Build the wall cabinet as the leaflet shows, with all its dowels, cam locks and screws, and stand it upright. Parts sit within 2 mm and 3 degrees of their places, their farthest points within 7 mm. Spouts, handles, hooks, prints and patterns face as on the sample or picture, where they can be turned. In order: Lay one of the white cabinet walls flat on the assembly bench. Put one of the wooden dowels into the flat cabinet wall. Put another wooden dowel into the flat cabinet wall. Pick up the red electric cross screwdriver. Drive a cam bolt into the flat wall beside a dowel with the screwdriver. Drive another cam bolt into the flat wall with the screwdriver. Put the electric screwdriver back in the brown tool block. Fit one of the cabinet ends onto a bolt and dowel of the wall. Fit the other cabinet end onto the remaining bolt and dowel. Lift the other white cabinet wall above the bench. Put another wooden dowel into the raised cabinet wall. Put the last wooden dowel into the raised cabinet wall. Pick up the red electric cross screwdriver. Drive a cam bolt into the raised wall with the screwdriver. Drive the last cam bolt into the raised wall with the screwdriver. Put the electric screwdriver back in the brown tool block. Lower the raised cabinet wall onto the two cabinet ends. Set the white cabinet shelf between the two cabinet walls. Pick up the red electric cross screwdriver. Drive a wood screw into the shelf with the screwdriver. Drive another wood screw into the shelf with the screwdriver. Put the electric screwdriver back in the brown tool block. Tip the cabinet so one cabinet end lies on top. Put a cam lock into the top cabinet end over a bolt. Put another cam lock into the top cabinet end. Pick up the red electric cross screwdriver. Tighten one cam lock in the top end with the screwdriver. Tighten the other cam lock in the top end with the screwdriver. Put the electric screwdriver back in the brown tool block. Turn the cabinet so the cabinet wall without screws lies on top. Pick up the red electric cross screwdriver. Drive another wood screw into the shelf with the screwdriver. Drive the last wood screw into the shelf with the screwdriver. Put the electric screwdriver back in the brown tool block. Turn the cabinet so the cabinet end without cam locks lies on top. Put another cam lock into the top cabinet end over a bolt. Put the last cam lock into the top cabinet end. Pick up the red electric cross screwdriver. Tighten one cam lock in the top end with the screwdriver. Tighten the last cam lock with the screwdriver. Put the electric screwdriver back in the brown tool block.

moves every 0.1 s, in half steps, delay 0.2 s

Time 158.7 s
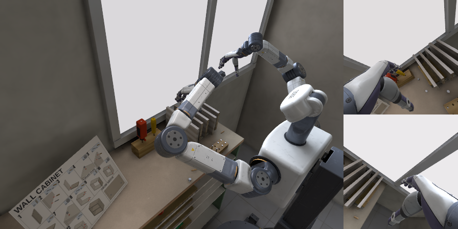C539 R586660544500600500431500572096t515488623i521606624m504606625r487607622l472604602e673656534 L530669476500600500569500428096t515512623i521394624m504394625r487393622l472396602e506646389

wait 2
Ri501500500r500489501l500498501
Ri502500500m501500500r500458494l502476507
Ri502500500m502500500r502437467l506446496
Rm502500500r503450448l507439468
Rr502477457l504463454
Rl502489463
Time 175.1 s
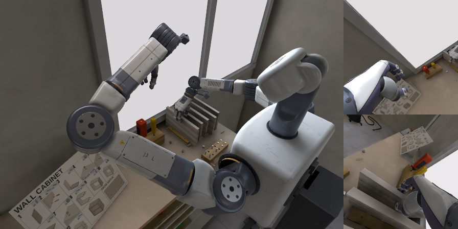C539 R524722509500600500426500432024t515527624i524566626m506567626r490540566l479539560e608655489 L484614431500600500569500428026t515474624i524433625m506432625r490460566l479461560e460592345

hold
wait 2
Rt500505501i500494500m500495500
Rt500505501
Rt500505500i500493500m500494500
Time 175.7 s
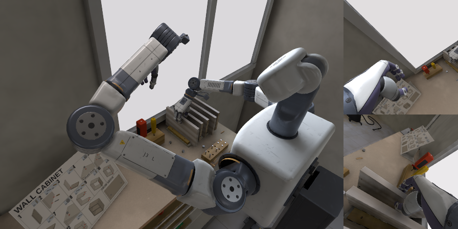C539 R524724509500600500426500432024t515527624i524566626m506567626r490540566l479539560e607656489 L484614431500600500569500428026t515474624i524433625m506432625r490460566l479461560e460592345

Rt500507499i500493499m500494499
Rt500507499i500498499m500494499
Rt501506499i499496499m500498499
Rt502516495i498492497m500494497r500500498l500500498
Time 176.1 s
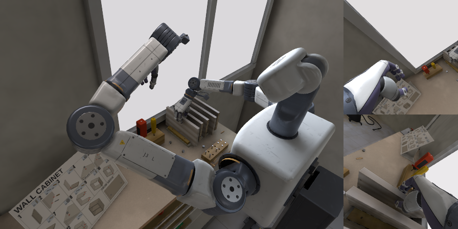C539 R524724509500600500426500432013t515531625i524560626m506560626r490540566l479539560e607656489 L484614431500600500569500428026t515474624i524433625m506432625r490460566l479461560e460592345

Rt503525490i498486495m499489494r500500497
Rt503527488i497485494m499487494l501500497
Rt503527489i497484494r500500497
Rt503527489m500487494r500500497l501501498
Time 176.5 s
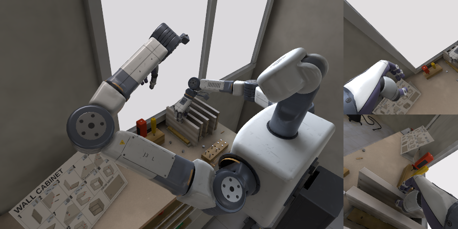C539 R524724509500600500426500432011t515534625i524559626m506560625r490540564l479539558e607656489 L484614431500600500569500428026t515474624i524433625m506432625r490460566l479461560e460592345

Rr500500497l500500498
Rr500500497l500500498
R500494500 L500504500500502500500
R500466497r500501497l500501498 L499530496503512500500
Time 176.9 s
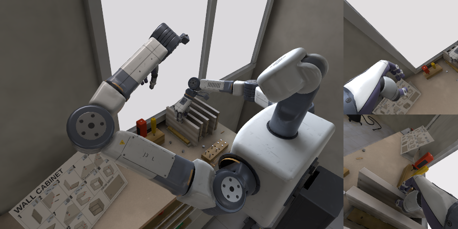C539 R524724509500600500426500432010t515534624i524559626m507559625r490540561l479540555e607656489 L484614431500600500569500428026t515474624i524433625m506432625r490460566l479461560e460592345

R499432493 L497560490504524499500
R496408467 L496584483507534499500
R496404436r499501499l500501498e543458514 L495592481507538499500
R494412409e546460511 L496596480508540501500
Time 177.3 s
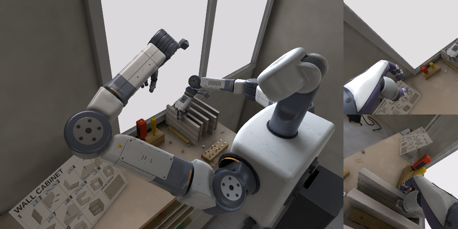C539 R524718509500600500426500432010t515534625i524559626m507559625r491541558l479540553e609654490 L484619431500600501563501423026t515474624i524433625m506432625r490460566l479461560e458596342

R496424402500504500500 L496596480508540501500
R497442406499516498500r500501499 L496598483507542499500
R496456420496530498500 L496598485507542499500e492564434
R498476447495538497500 L496598485507540499500
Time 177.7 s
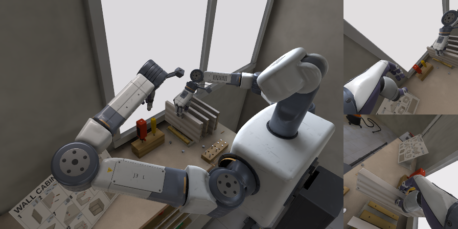C539 R523702494500600500426500433010t515533625i524558626m507559625r490542557l478541551e617647492 L483638428501600506541506409026t515474624i524433625m506432625r490460566l479461560e453611331

R497492471495540497500 L497596484507540499500
R498502486495542497500 L494596484507540499500
R498504488495542497500 L494596484507540499500
R499504490495544497500 L494598484507540499500
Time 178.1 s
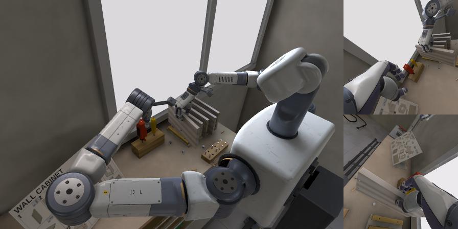C539 R522696482502600498413501451010t515534625i524558626m507559625r490542556l478541551e622644493 L482657425504599510514510401026t515474624i524433625m506432625r490460566l479461560e452623320

R498504488495542497500e511488501 L494596484510540499500
R501504489496542495500 L494598484510540499500
R501502489496542495500 L494596484508540501500
R498502488497544497500 L494598484507540499500e505534496
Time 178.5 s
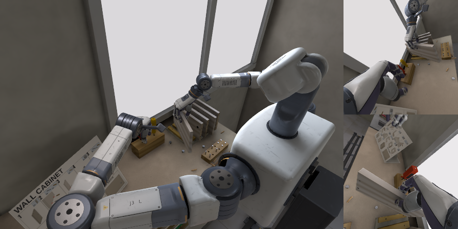C539 R522698480503600494402502478010t515534625i524558626m507559625r490542556l478541551e625643493 L481676422508599514487515402026t515474624i524433625m506432625r490460566l479461560e453633312

R498504488496544498500 L494596487508540501500
R498504488495542497500 L494596487508540501500
R501504489496542495500 L496598485508542501500
R500504487496542495500 L494598484508542501500
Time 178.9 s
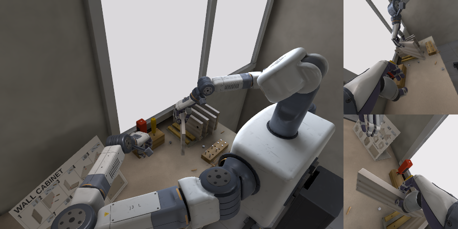C539 R522699478503600491400504507010t515534625i524558626m507559625r490542556l478541551e626642493 L480695419512598517462520410026t515474624i524433625m506432625r490460566l479461560e454640310

R500504487496544495500 L494592484508540501500
R498504488495544497500 L495578488507534502500
R499502490495542497500 L498560491506526501500
R501504489496542495500 L499534496503516500500
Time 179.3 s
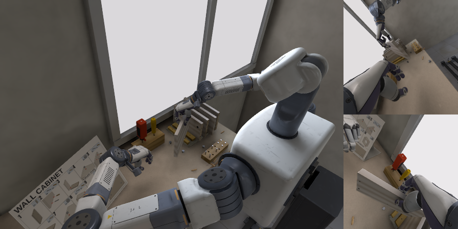C539 R522700475503599487407507535010t515534625i524558626m507559625r490542556l478541551e625644492 L479714416517597518439525425026t515474624i524433625m506432625r490460566l479461560e456651313

R500502487496542495500e474506501
R500504487496542495500e472506500 Le497492503
R500502487496542495500t505528488r500501500e470508499
R500504487496544495500e469514497
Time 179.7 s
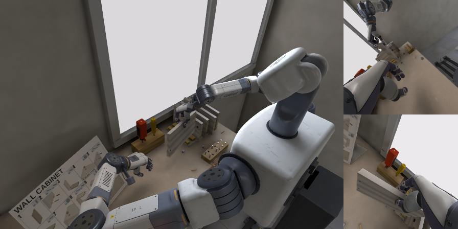C539 R522701473501599483421511560010t515534625i524558626m507559625r490542556l478541551e621646492 L479722415519596518430526434026t515474624i524433625m506432625r490460566l479461560e457657316

R500504487496544495500e466512497
R501506489496542495500e466508497
R501504489496542495500
R501502489496542498500
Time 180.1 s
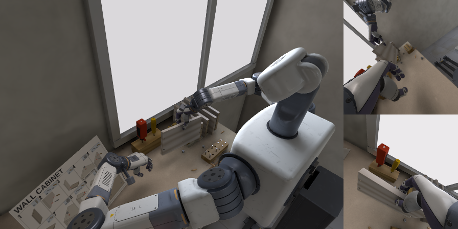C539 R522702470499598481442515580010t515534624i524559626m507559625r490543556l478541551e615648492 L479722415519597518430526434026t515474624i524433625m506432625r490460566l479461560e457656317

R500502487495542497500
R500504487496542495500
R500504487496542495500
R501504489496542495500
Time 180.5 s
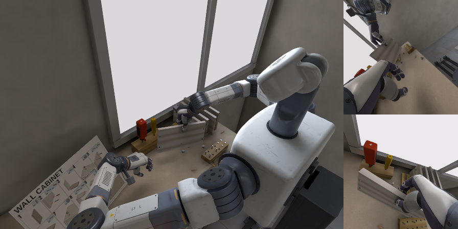C539 R522703468495598479467518593010t515534624i524559626m507559625r490543556l478541551e608651491 L479722415519597518430526434026t515474624i524433625m506432625r490460566l479461560e457655317

R501504489496542495500
R500504487496542495500e465512490
R501504486495542497500e465498493
R500504487495542497500e463480497
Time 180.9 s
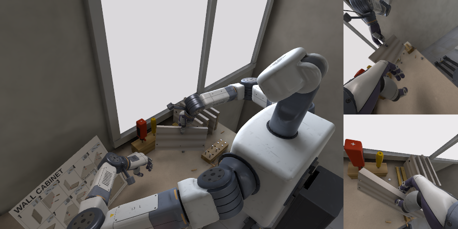C539 R522705466492597478496521598010t515534624i524559626m507559625r490543556l478541551e601654489 L479722415519597518430526433026t515474624i524433625m506432625r490460566l479461560e457655317

R500502487496542495500e466472500
R501502489496542495500e466476497
R501502489496542495500e469478497
R501504489495542497500e474492493
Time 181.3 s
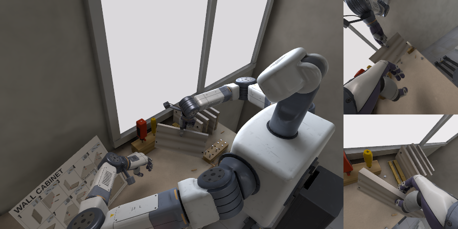C539 R521706463488597479524524594010t516534624i524559626m507559625r490543556l478541551e595652488 L479722415519597518430526434026t515474624i524433625m506432625r490460566l479461560e457655317

R498504486494540499500e480514488
R499512483490540501500e488532486
R495518481485538504500
R488526479479530512500
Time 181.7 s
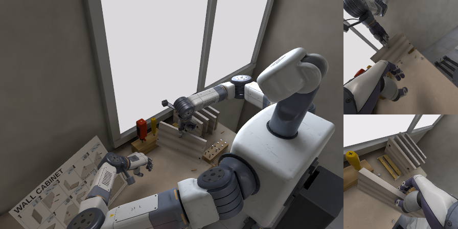C539 R521707461484597480550526582010t516534624i524559626m507559625r490543556l478541551e589651486 L479722415519597518430526434026t515474624i524433625m506432625r490460566l479461560e457655317

R481532477473522520500
R480538475469512526500
R479538478469506528500
R478540477470502533500
